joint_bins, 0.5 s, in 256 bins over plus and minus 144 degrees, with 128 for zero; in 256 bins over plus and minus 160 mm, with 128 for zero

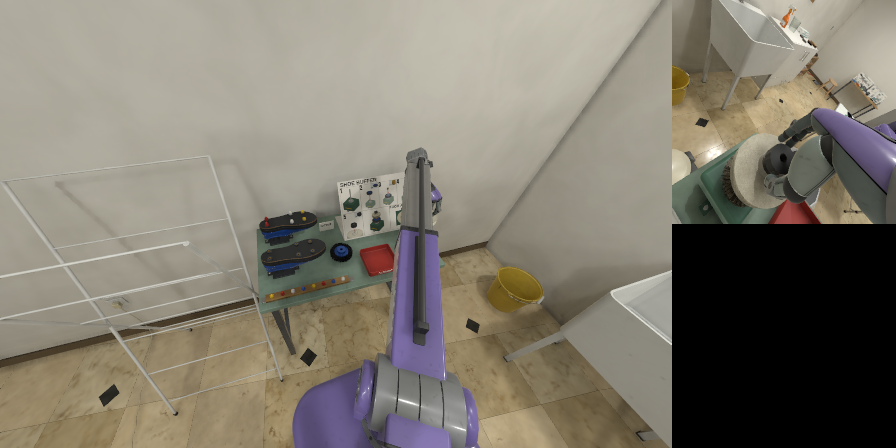R joints 33 93 305 -31 -115 123, 606 -479 240, 1 -1 -100, -96 -28 -1, 50, tips 15 15 122, 24 80 123, 7 80 123, -9 31 78, -18 32 70. Torso joints 697. Base. Camera 34 143 881, 67 -23 -70, -33 -95 0

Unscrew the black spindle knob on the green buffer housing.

128 128 128 128 128 128 96 128 132 128 128 121 128 128 121 128 128 128 128 128 128 128 128 128 128 128
